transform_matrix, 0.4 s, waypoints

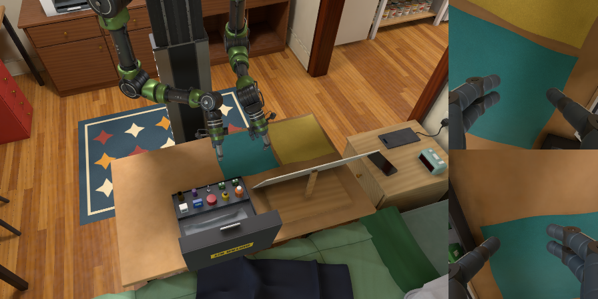R 370 35 92, 0 1 -100, -100 8 0, 56, tips 0 -37 146, 12 36 147, -12 36 147. L 376 218 92, -3 8 -100, 97 24 -1, 55, tips 0 37 145, 12 -36 147, -12 -36 147. Base. Camera 1245 -159 1198, -61 15 -77, 29 96 -4
right matrix: -0.082 -0.997 0.001 0.370 -0.997 0.082 0.010 0.035 -0.010 0.000 -1.000 0.092; gripper: 0.056; thumb: 0.000 -0.037 0.146; index: 0.012 0.036 0.147; middle: -0.012 0.036 0.147
left matrix: -0.236 0.971 -0.025 0.376 0.968 0.237 0.082 0.218 0.085 -0.005 -0.996 0.092; gripper: 0.055; thumb: 0.000 0.037 0.145; index: 0.012 -0.036 0.147; middle: -0.012 -0.036 0.147
base: 0.000 0.000 0.000

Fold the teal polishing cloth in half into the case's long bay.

right matrix: -0.071 -0.997 -0.006 0.345 -0.998 0.071 0.001 0.070 0.000 0.006 -1.000 0.083; gripper: 0.058; thumb: 0.000 -0.038 0.146
left matrix: -0.240 0.971 -0.026 0.351 0.967 0.241 0.084 0.253 0.087 -0.005 -0.996 0.083; gripper: 0.057; thumb: 0.000 0.038 0.145; index: 0.012 -0.037 0.147
